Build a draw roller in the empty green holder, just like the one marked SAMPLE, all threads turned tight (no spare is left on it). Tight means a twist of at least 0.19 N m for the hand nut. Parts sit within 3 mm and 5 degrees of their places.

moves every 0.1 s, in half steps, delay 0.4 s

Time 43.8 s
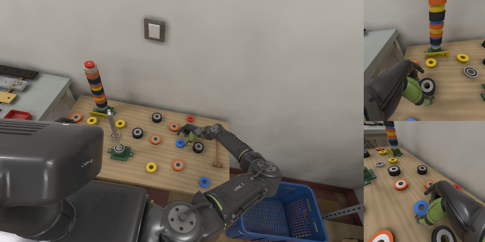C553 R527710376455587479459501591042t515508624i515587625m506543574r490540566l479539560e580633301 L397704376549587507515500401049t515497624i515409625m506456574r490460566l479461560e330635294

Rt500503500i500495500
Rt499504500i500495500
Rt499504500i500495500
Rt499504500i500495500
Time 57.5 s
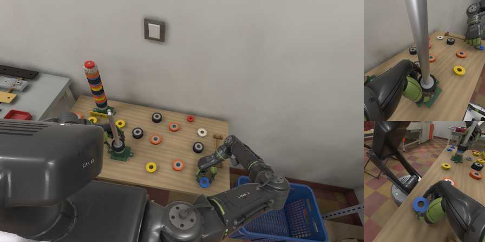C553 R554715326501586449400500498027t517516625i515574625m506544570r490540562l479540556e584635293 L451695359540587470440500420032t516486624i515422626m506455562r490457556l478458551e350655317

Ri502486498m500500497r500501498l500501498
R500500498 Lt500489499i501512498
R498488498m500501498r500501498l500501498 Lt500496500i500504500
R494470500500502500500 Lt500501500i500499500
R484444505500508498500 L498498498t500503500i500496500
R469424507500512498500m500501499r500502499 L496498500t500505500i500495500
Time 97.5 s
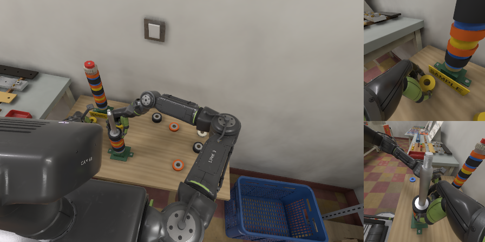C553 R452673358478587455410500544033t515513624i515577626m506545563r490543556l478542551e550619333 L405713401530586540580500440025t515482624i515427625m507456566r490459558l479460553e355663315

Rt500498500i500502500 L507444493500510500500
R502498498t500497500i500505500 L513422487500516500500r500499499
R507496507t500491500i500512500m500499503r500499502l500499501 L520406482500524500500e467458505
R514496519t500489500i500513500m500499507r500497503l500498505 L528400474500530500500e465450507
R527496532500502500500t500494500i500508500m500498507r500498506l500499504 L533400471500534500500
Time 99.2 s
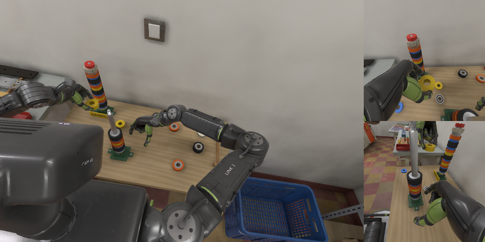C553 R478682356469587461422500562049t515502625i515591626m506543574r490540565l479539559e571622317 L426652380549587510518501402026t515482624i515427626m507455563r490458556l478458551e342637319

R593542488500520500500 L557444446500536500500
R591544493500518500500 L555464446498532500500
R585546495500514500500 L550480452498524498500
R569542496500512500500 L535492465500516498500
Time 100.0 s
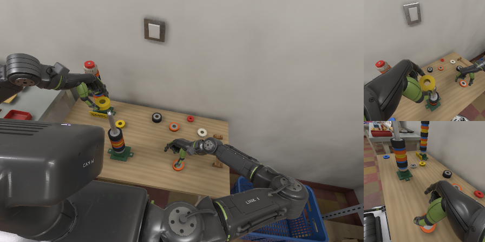C553 R515700345458586472444500583049t515502625i515591626m506543574r490540565l479539559e589626284 L448627360547587483467500406026t515482624i515427626m507455563r490458556l478458551e353628335

R500500498
hold
hold
hold
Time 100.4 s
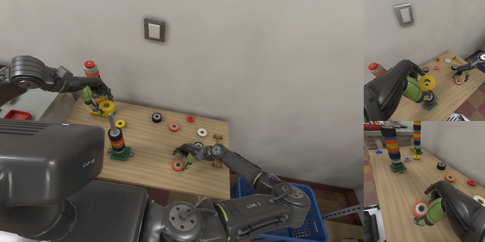C553 R524707345457586474448500585049t515502625i515591626m506543574r490540565l479539559e590628281 L451627357545587481463500407026t515482624i515427626m507455563r490458556l478458551e356628336

hold
R496498500 L496498498
hold
R496498498 L496498498
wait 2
R500506500t500504500i500497500 L500502504
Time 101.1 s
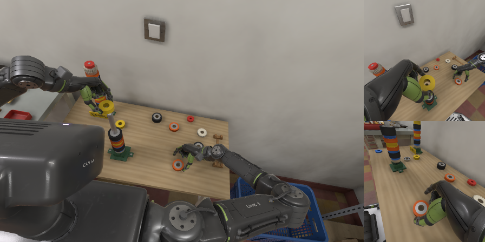C553 R524707345457586474448500585049t515502625i515591626m506543574r490540565l479539559e590628281 L451627357546587481463500407026t515482624i515427626m507455563r490458556l478458551e355628336

R500514500e497502510 L501510508
R500526500t500504500i500497500 L502522504500502498500
R502532500t500504500i500497500 L500532500500504498500
R500528498t500504500i500497500 L498540498500506500500
R498516498t500504500i500497500 L498546498500506500500
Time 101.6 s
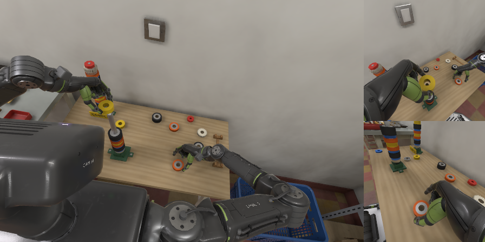C553 R524708345457587474448500585049t515503625i515590626m506543574r490540565l479539559e590628281 L451627357546587481463500407026t515482624i515427626m507455563r490458556l478458551e355628336

R498506498t500503500i500496500 L498562500502508500500
Rt500503500 L498578500502512500500
Rt500503500i500496500 L498588500500514500500
Rt500503500i500496500 L500590500500514500500
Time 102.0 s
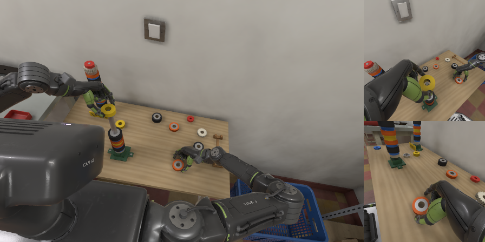C553 R524714345457586473448500585041t515508625i515586626m506543574r490540565l479539559e589631283 L451634358545587480460499408026t515482624i515427626m507455563r490458556l478458551e354632334

Rt500503500i500496500 L500578500500510500500
Rt500499500i500495500 L498562500500508500500
Rt500504500m500500499 L498542498
Rt501510499i501491499m500500497r500500498l500501498 L498524498502502500500
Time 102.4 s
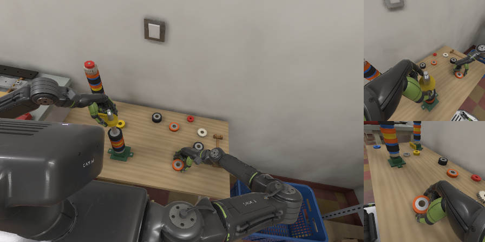C553 R524715345457586474448500585036t515512625i515582626m506543574r490540565l479539559e588632284 L451650359543587476453500412026t515482624i515427626m507455563r490458556l478458551e351641328

Rt501516498i501488498r500500497l501500497 L498510498
Rm500500497l501500497
Rt501517498i502485498m500500497r500500497l501500497
Rm500500497r500500497
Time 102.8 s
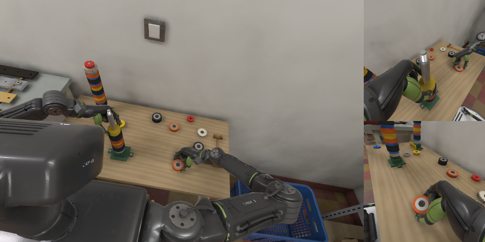C553 R524715345457587474448500585034t515512625i515579626m506543574r490540565l479539559e588632284 L451665359542587473447499415026t515482624i515427626m507455563r490458556l478458551e350646324

Rm500500497l500500498
Rt501515498m500500497r500500497l500500498
hold
Ri501484497m500500497r500501497l500501498
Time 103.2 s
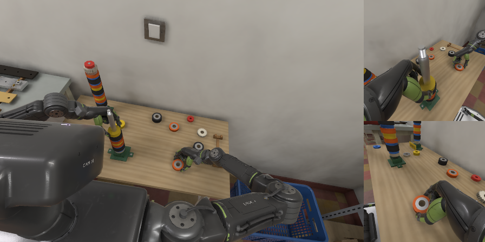C553 R524715345457587474448500585032t515514624i515578626m506543570r490540562l479539556e588632284 L451666359542587474447500416026t515482624i515427626m507455563r490458556l478458551e349647323

R500496500 Lt500488498i501512498
R498486500 Lt500496500i500504500
R496470500m500501498r499501499l500501499 Lt500501500i500499500
R488444499 Lt500503500i500497500
R478422502500498500500 L496498500t500505500i500495500
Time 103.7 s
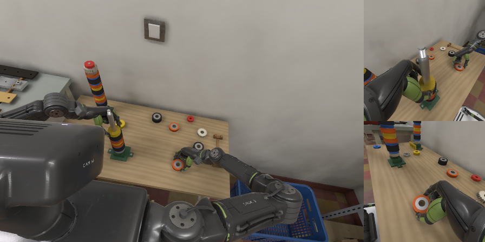C553 R524715345457587474448500585031t515514624i516579626m506543566r491540558l479539553e588632284 L451666359542587474447500415026t515482624i515427626m507455563r490458556l478458551e350647323

R465408505m500501499r500502499l500501500 L488496505t500515499i500484499m500501505r500500503l501502502
R455404506500498500500e503460506 L473494512500498500500t500511500i500487500m500502507r500501504l501503503
R445402506500496500500 L450492522500492500500t500506500m500502508r500502507l500502505
R441404507 L429490530500484500500i500499500m500500506r500500504
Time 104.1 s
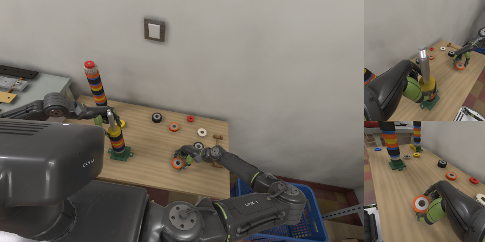C553 R523709345457587474448500585032t515514624i515578625m506544563r490541557l478541551e589629282 L451666359542587474447500415029t515484624i515425626m507455563r490458556l478458551e350647323

R439406507500496500500 L421488532500474500500m500499504r500500504l500500503
R437408509500496502500 L424490526500468498500m500499503r500500502e456462450
R435408509500496502500 L430494516500464500500r500500502l501500502e458458450
R437410509500496500500 L439496511500462500500r500500502e468466455
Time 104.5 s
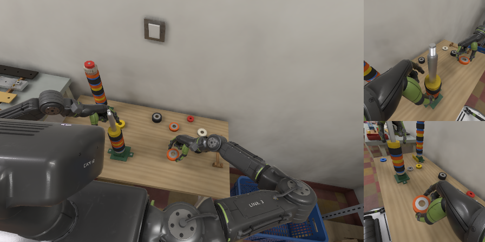C553 R514689347458587473446500584032t515514624i515578625m506545562r490543556l478542551e590621283 L445665362542587475449500414047t515496624i515411626m507457569r490459560l479461554e346645320

R437412509500496500500 L447500508500462500500l501500502
R435410509500496500500 L452506504500462500500r500501501l500500501
R433412509500496502500e468456552 L454508502500462500500l500500501
R433414509500496502500e462450551 L456512502500462500500
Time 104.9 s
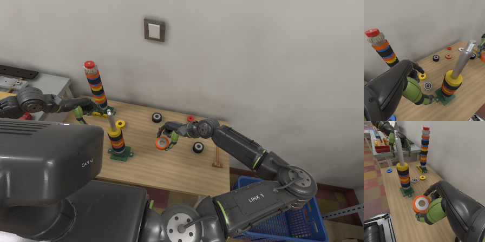C553 R501669349458587472444500583032t515514624i515578625m506545562r490543556l478542551e588615290 L429664368547587485469500405046t515495624i515411626m507457574r490459564l478461558e336637310

R431416510500496500500 L456516500500462502500
R425422510500496500500 L458520501500462502500
R419430511 L458526501500462500500
R415442513500496502500e435456555 L460532501500462500500
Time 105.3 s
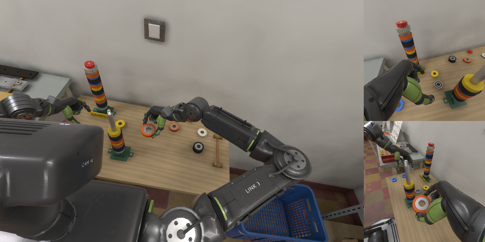C553 R487650352459587471442500581032t515514624i515578625m506545562r490543556l478542551e582606301 L418665371550587499498500400046t515495624i515411626m507456574r490459566l479461559e331631302

R419462511 L460536499500462500500
R431480508 L460540499500462500500
R453492506 L460546501500462500500
R474498504 L462550501500462500500
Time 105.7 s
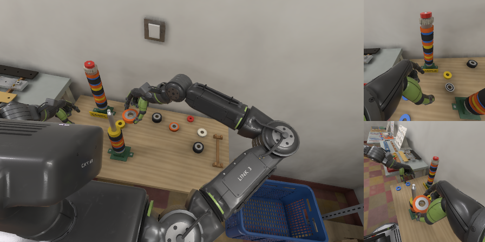C553 R470634355460587470439500580032t515514624i515578625m506545562r490543556l478542551e571596313 L409670372548587513526500404046t515495624i515411626m507456574r490460566l479461560e329629297

R490500499 L460554501500462502500
R498498498500498500500 L458556503500462502500
R502498498 L455562504500462500500
L453566504500462500500
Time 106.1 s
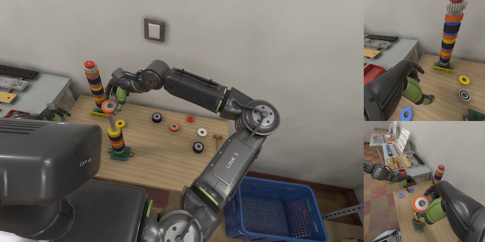C553 R455629358461586469438500579032t515514624i515578625m506545562r490543556l478542551e560590322 L399679373543586526553500415046t515495624i515411626m507456574r490460566l479461560e329630295

L455562504500468502500
L461552505500474502500e510524505
L472536504500482500500
L484520503500490500500
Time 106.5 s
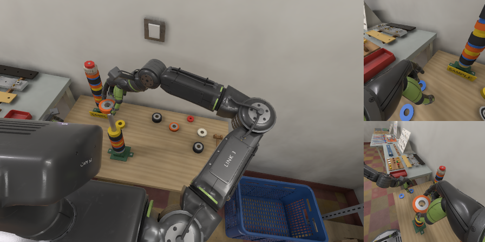C553 R453629358461586468437500578032t515514624i515578625m506545562r490543556l478542551e558590323 L389692375534586537574499433046t515495624i515411626m507456574r490460566l479461560e331638295

L494508498
L498500498500498502500
hold
hold
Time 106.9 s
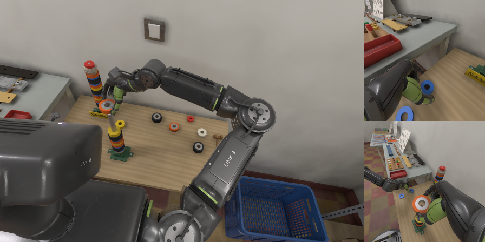C553 R453629358461586468438500578032t515514624i515578625m506545562r490543556l478542551e558590323 L380704377526586543586499449046t515495624i515411626m507456574r490460566l479461560e333643296

hold
hold
R504498496 L504496498
R506498497
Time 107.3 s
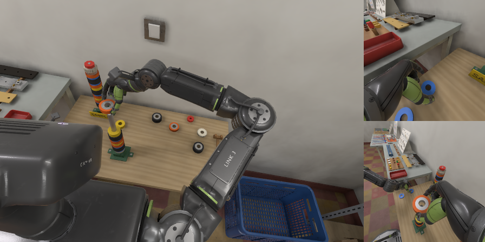C553 R453629358461586468438500578032t515514624i515578625m506545562r490543556l478542551e558590323 L379705377525587543587500451046t515495624i515411626m507456574r490460566l479461560e334644296

L504496498
hold
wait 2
R498506498 L500506498t500495500i500504500
R496516500 L500516498
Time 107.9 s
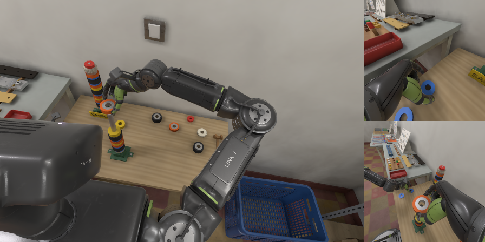C553 R454629358461586468438500578032t515514624i515578625m506545562r490543556l478542551e559590323 L380705377525587543587500451046t515495624i515411626m507456574r490460566l479461560e334645296

R496530500502494500500 L502530498i500504500
R500538500502490500500e497524510 L502536498t500496500i500504500
R502548500500486500500e497530512 L502532498t500496500i500504500
R500558498500482500500 L502518498i500504500
R500576498500476500500 L502506498t500497500i500505500
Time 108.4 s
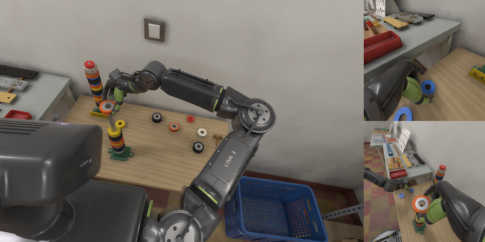C553 R453631358461586468437500578032t515514624i515578625m506545562r490543556l478542551e558591323 L380707377524587543587500451041t515492624i515414626m507456574r490460566l479461560e334645296

R500588500500472500500 L502502498t500497500i500505500
R500586500500476500500 Lt500496500
R498570500500482500500e489552511 Li500505500
R500548498500488500500e487532509 Lt499496500i500505500
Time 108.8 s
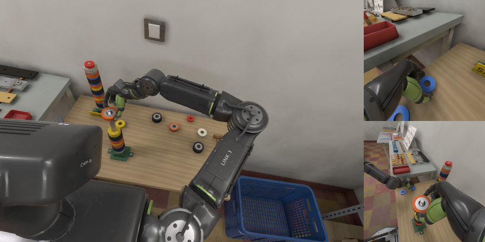C553 R453642358465587465430500571032t515514624i515578625m506545562r490543556l478542551e557598326 L380713377524587544587500451035t515488624i515419625m507456574r490460566l479461560e336649296

R500528498502492500500e496520504 Lt499496500i500505500
R502512498e498510502 Lt499496500i500506500
Re500502500 Lt499496500i500506500
R502498498500500500500 Lt499495500i500506500
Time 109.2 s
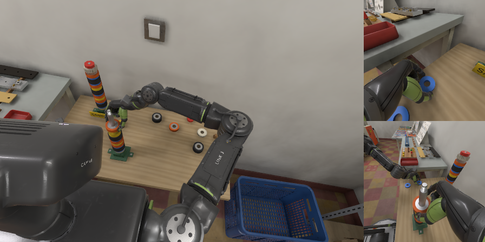C553 R453660358471586459418500557032t515514624i515578625m506545562r490543556l478542551e555613330 L379713377524587544587500452031t516485624i515421626m507456574r490460566l479461560e336649296

Lt500496499i501505499
Lt500491499i501510498m500500497r500500498l500499498
Lt500486497i501515496r500500497l501500497
Lt500485497m500500497l501500497
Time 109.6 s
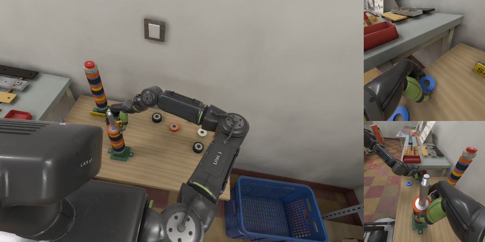C553 R453664358473587458416500554032t515514624i515578625m506545562r490543556l478542551e554616331 L380713377524586544587500451027t515483625i515425626m507456574r490460566l479461560e336649296

L502502496500500500500t500485497i501515497m500500497r500500497l501499497
Lm500500497r500500497l501500498
Lm500500497l500500498
Lm500500497r500500497l500500498
hold
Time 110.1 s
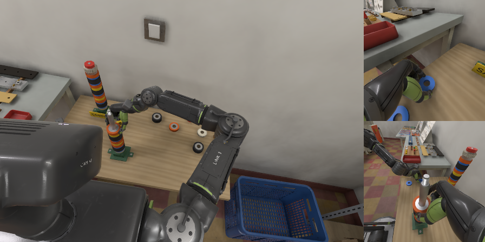C553 R453664358473587458416500554032t515514624i515578625m506545562r490543556l478542551e554616331 L380713377525586544587500451025t516482624i515427625m507456571r490460563l479461557e336649296

Rt501512499i501489499 L500500496m500500497r500499497l500499498
Rt500504500i500496500 L502486498500502500500
Rt500499500i500501500 L504468500500504500500m500500497l500499498
Rt500497500i500503500 L512440501500510500500m500499498r500499499
R502498500t500495500i500505500 L522418500500518500500
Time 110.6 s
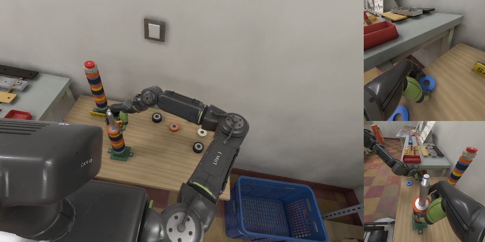C553 R453664358473587458416500554032t515514624i515578625m506545562r490543556l478542551e554616331 L380713377524586544587500451025t516482624i515427625m507456566r490460559l479460553e336649296

R507496507t500488500i500512500m500499505r500498504l501498502 L532404501500526500500
R515496517t500491500i500510500m500498507l500499503 L542398501500532500500r499499499l500499500
R529500537500506500500t500495500i500506500m500499508r500498507l501498506 L550398500500536500500
R540508553500512500500i500501500m500500506r500500504 L554400500500538500500
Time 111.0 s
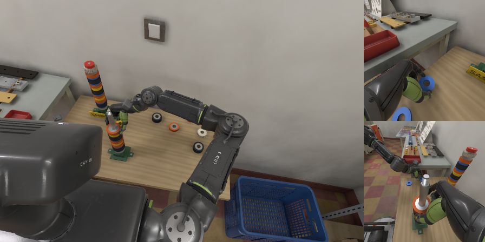C553 R453664358473587458416500554036t515512625i515581625m506545562r490543556l478542551e554616331 L381705377527586543584500447025t515482624i514426625m507456563r490459557l478459551e334646296

R549520564500518500500m500500505r500500504l500500503e508510495 L556404503500538500500
R552532571500524500500l500500502e511512493 L558406503500538498500
R554542571502530500500r500500502l500500502e513518491 L558408503500538498500
R553550567500534500500r500500502e511522493 L558410501500540500500
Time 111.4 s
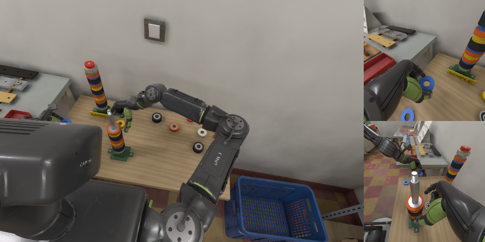C553 R457664364472587459418500557050t515502625i515591626m506543570r490541562l479540556e555617330 L391684377536587535569500428025t515482624i514427625m507455563r490458556l478458551e331635296

R549548562500536500500e511518493 L558408501502540500500e511496535
R549552558500536500500r500499501e506516495 L560410501500540500500
R549550558502536500500 L560410501500538498500
R549556558502536500500 L562416497500538498500
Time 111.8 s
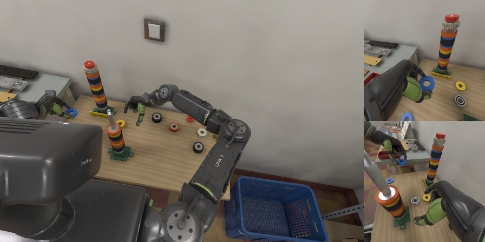C553 R468672380465587465430500571050t515502625i515591626m506543574r490541565l479539559e557620329 L404664377544587523546500411025t515482624i514427625m507455563r490458556l478458551e331631299

R547556560502536500500 L565418493500538500500
R545558560500534500500 L567422488500540500500
R545560558500532500500 L572432482500538500500
R542560554502528500500 L575442472500538500500
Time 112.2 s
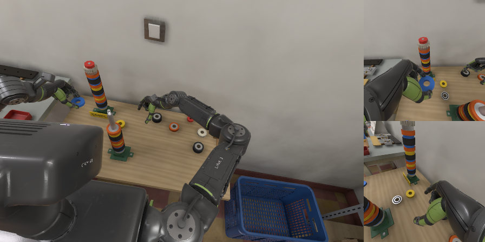C553 R478684393456586475452501587050t515502625i515591626m506543574r490540566l479539559e558624327 L416645377549587509518500402025t515482624i514427625m507455563r490458556l478458551e335632309

R534552545502522498500 L580458458500536500500
R525542534502516498500 L581474448500534498500
R516528521502510500500 L571494446500526498500
R509518511 L554508448500518500500
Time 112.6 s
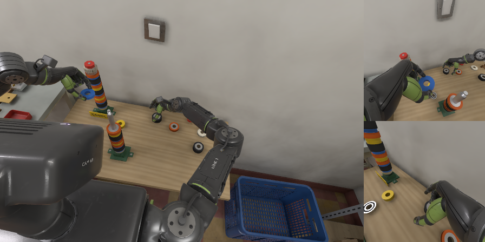C553 R488697407451586486474501597050t515502625i515591626m506543574r490540566l479539559e556630328 L431630373549587494489500401025t515482624i514426625m507455563r490458556l478458551e344631324

R504506504500502500500 L535510461500512500500
L522506476
L509502487
L502500494
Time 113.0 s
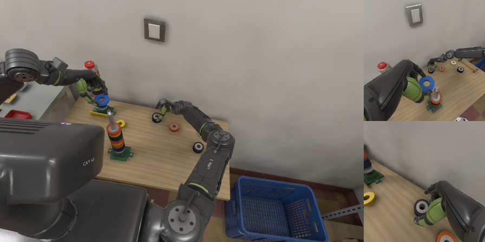C553 R493706414450587492484500599050t515502625i515591626m506543574r490540566l479539559e551637329 L447626362547587483467500406025t515482624i514426625m507455563r490458556l478458551e355630335

hold
hold
L500498498500502500500
hold
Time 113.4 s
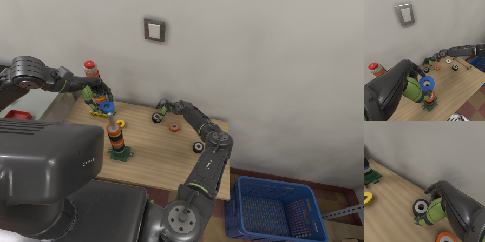C553 R493707415451587492485501599050t515502625i515591626m506543574r490540566l479539559e550638329 L451628358546587482463500407025t515482624i514427625m507455563r490458556l478458551e358631337

hold
R498496498
hold
hold
hold
